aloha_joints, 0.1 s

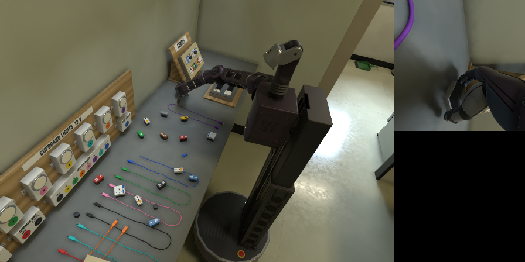R joints 70 41 -120 45 41 -57 60, 534 -519 19, -36 -61 -71, 87 -50 0, 60, tips 12 3 105, 20 76 105, 5 76 105, -9 33 55, -18 33 49. Torso joints 742. Base. Camera 224 846 1026, 10 -71 -70, -97 -23 10
[1.226, 0.709, -2.087, 0.787, 0.717, -1.004, 1.055, 0.74, 0.012, 0.003, 0.105, 0.020, 0.076, 0.105, 0.005, 0.076, 0.105, -0.009, 0.033, 0.055, -0.018, 0.033, 0.049, 0.742, 0.000, 0.000, 0.000]

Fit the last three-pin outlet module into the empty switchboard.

[1.216, 0.704, -2.085, 0.774, 0.716, -0.994, 1.056, 0.74, 0.012, 0.003, 0.105, 0.020, 0.076, 0.105, 0.005, 0.076, 0.105, -0.009, 0.033, 0.055, -0.018, 0.033, 0.050, 0.742, 0.000, 0.000, 0.000]
